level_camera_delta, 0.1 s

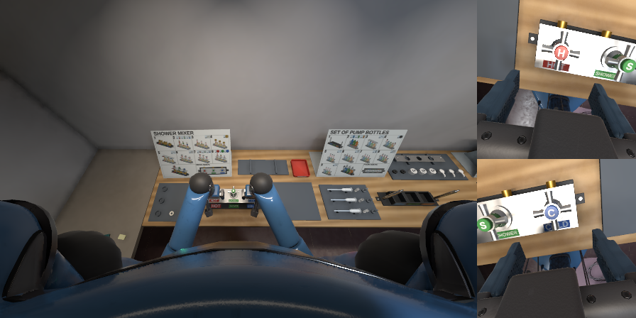R 75 716 257, 0 99 15, 100 0 0, 91. L -125 716 257, 0 99 15, 100 0 0, 94. Base. Head 0 57. Camera 890, 0 84 54, 100 0 0

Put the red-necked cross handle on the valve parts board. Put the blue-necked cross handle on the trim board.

R500519531486500500487 L500519532486501500484 B500500500
